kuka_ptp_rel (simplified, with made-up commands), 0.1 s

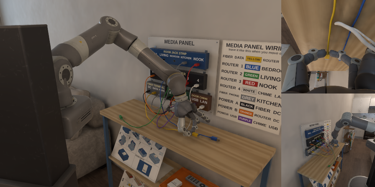R joints 6 68 -51 99 -114 -37 138, 424 -474 37, -12 -33 -94, 88 -48 5, 8, tips 0 -18 158, 30 123 158, 0 13 161, -30 126 155. Torso joints 808. Base. Camera -561 -465 582, 92 23 -33, 23 -97 -3

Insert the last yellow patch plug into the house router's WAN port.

PTP_REL {A1 -0.53, A2 -3.77, A3 0.59, A4 4.46, A5 -1.54, A6 2.55, A7 -2.80}
GRIP(0.0)
